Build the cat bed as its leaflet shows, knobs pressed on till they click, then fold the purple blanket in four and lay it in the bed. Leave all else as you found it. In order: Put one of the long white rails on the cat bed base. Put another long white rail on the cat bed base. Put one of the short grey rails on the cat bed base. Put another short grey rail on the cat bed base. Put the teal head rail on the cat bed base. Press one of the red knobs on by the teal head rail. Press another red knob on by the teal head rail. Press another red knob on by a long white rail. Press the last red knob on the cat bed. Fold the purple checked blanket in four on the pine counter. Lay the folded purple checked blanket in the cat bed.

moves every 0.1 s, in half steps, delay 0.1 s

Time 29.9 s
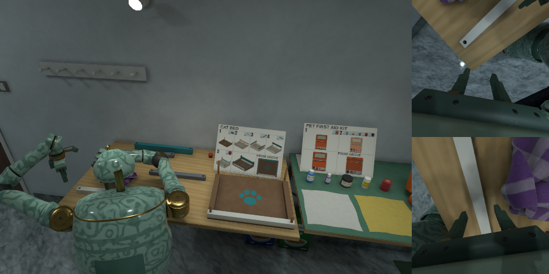C531 R369755524500600500512500599060e440714534 L319724510500600500550500413046e278700458

R502534499
R501518497
Re500512500
hold
R502498499500500500460
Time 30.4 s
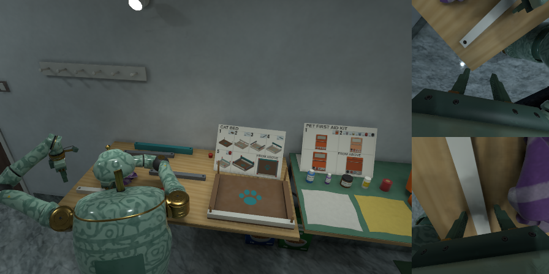C531 R369764524500600500512500599060e440720535 L319724510500600500550500413046e278700458

R502498499500500500460
R502498499500500500460
R500500500500500500471
hold
hold
R502478499
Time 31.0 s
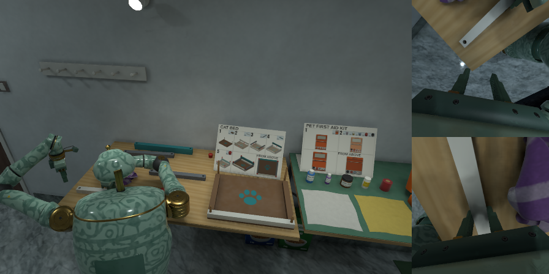C531 R369764524500600500512500599030e440720535 L319724510500600500550500413046e278700458

R504452499
R522428497
R544416494
R569426491
R590446489
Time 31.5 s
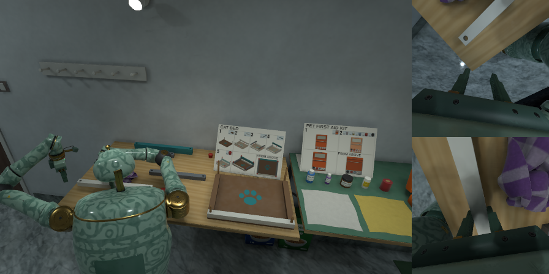C531 R376748524499600500512500599030e444710535 L319724510500600500550500413046e278700458

R602460493e585488517
R605464498499502498500
R605470508
R605472518
R604472528
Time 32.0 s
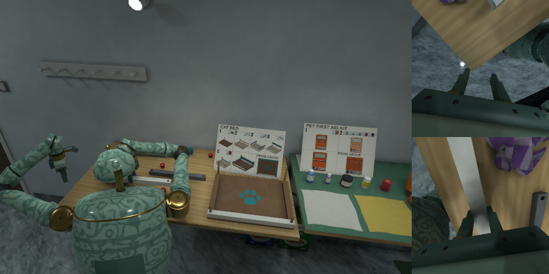C531 R404738524499600500513500599030e468706539 L319724510500600500550500413046e278700458

R601474535
R599476539499502498500
R598478544e595490469
R596478548501502497500e592492464
R596480551501504497500
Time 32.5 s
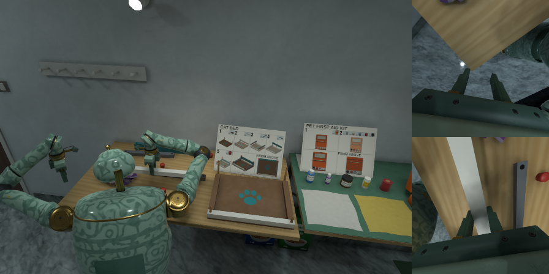C531 R431731534499600500513501599030e497702533 L319724510500600500550500413046e278700458

R596480551
R596480551
R597480550502502499500
R598482547
R600484543
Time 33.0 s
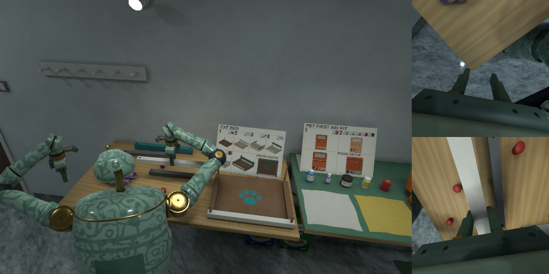C531 R458726548500600500515500599030e517699520 L319724510500600500550500413046e278700458

R602484539500502500500
R604486535
R606488531501502497500
R607490526
R608490520
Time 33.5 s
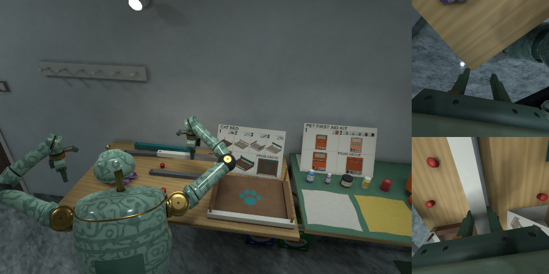C531 R486723557499600500515501599030e528698508 L319724510500600500550500413046e278700458

R611492516502502499500
R610494512
R611496506499502498500
R610496502
R610498497
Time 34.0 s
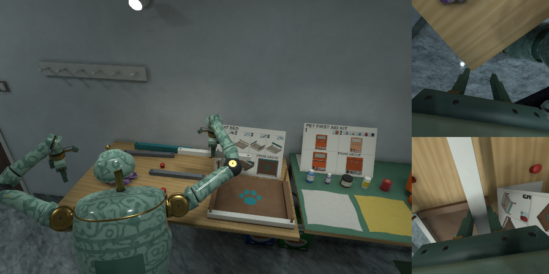C531 R517722560499600500516501599030e534698498 L319724510500600500550500413046e278700458

R610500495
R612500494
R612500494
R611500492
R608502491
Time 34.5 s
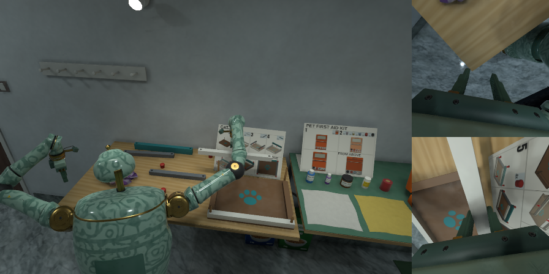C531 R547722559498600500516500599030e537700495 L319724510500600500550500413046e278700458

R601510489
R589518488
R564524488
R539522490
R520512494
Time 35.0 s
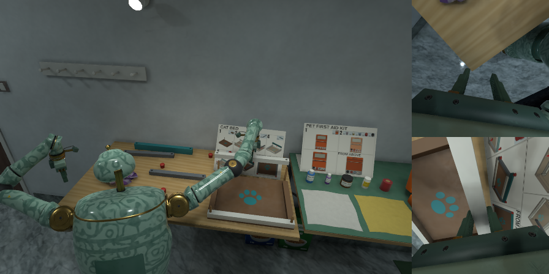C531 R569727556499600500517500599030e535699498 L319724510500600500550500413046e278700458

hold
hold
hold
hold
R499504496
R500508493
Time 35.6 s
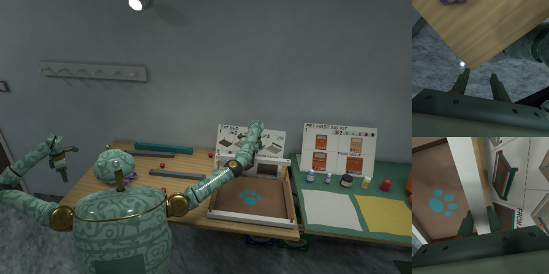C531 R571729555500600500517500599030e535700498 L319724510500600500550500413046e278700458

R502510492
R500512493
R499512496
R501512497501500502500
R499514498
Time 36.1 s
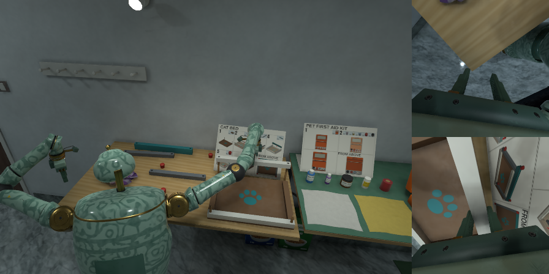C531 R571732554500600500517500599030e538703495 L319724510500600500550500413046e278700458

R499514498
R499514498
R501514497
R502508499
hold
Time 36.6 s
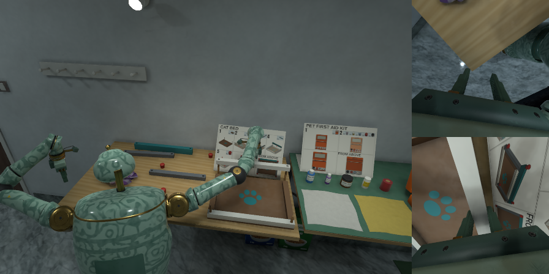C531 R571737554499600500517500599030e540707494 L319724510500600500550500413046e278700458

hold
R499496498
hold
R499506498
R499524498
R501540497
